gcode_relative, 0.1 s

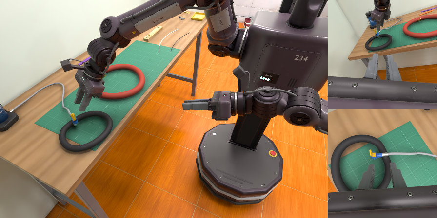R 505 -603 92, 42 -38 -82, -46 -87 16, 30. L 418 -238 157, 21 -95 -24, -91 -10 -40, 16. Camera 822 -107 564, -63 -33 -71, -44 90 -3

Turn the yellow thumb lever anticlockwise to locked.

T1 G91 G1 X0.9 Y1.6 Z0.7 A-1.4 B-0.8 C-1.8 S26.9
T2 G91 G1 X-0.8 Y10.6 Z0.9
